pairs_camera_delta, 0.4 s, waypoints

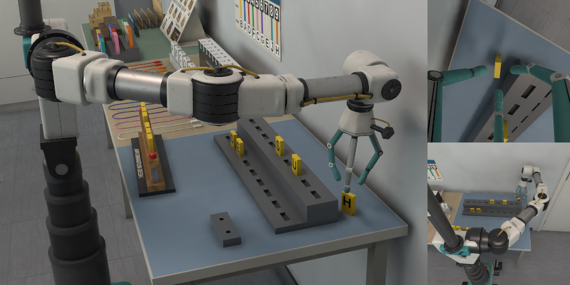R 327 95 1478, -1 86 50, -98 9 -18, 46, tips 0 -30 200, 26 15 200, -25 15 200. Base. Camera 813, -6 -91 -42

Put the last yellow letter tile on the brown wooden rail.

position x=+0 y=+3 z=+2 rotation rx=-1.5 ry=-23.9 rz=-8.2 grip=-1 thumb thumb_x=+0 thumb_y=+1 thumb_z=+0 index index_x=+0 index_y=-1 index_z=+0 middle middle_x=+0 middle_y=+0 middle_z=+0 | base forward=+0 left=-1 turn_left=+0.0
